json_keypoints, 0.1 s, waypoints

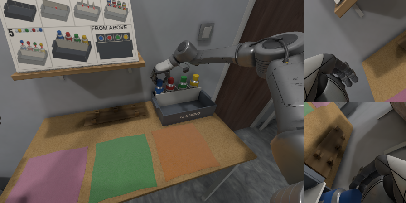R 769 -239 177, 33 -3 -94, 20 98 4, 33, tips 15 26 133, 25 75 136, 6 74 135, -11 68 131. L 488 397 249, -3 14 -99, -99 -15 1, 69, tips 12 -8 134, 25 -93 135, 6 -93 135, -11 -94 131. Base. Head -15 38. Camera 138 -22 546, 76 -20 -62, -26 -97 0
{"right": {"points": [729.6, -235.8, 290.2, 764.1, -265.0, 175.9, 774.5, -213.4, 178.0], "thumb": [14.5, 25.7, 133.3], "index": [25.5, 74.7, 135.8], "middle": [6.2, 74.3, 135.3], "ring": [-11.5, 67.7, 131.1]}, "left": {"points": [491.6, 381.1, 367.4, 444.4, 390.9, 248.9, 532.3, 404.1, 248.3], "thumb": [11.6, -8.2, 134.0], "index": [24.6, -93.1, 135.0], "middle": [6.3, -93.5, 135.3], "ring": [-11.2, -93.7, 131.1]}, "base": [0.0, 0.0, 0.000], "head": [-0.262, 0.663]}

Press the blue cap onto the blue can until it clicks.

{"right": {"points": [729.1, -235.8, 288.8, 762.1, -273.8, 174.4, 775.9, -205.2, 177.0], "thumb": [13.6, 17.7, 133.4], "index": [25.0, 84.1, 135.8], "middle": [6.2, 85.9, 135.3], "ring": [-11.5, 81.8, 131.1]}, "left": {"points": [491.2, 381.6, 367.6, 444.1, 391.1, 248.9, 532.4, 403.7, 248.5], "thumb": [11.9, -7.7, 134.0], "index": [24.6, -93.0, 135.0], "middle": [6.3, -93.0, 135.4], "ring": [-11.1, -92.6, 131.1]}, "base": [0.0, 0.2, 0.000], "head": [-0.253, 0.663]}
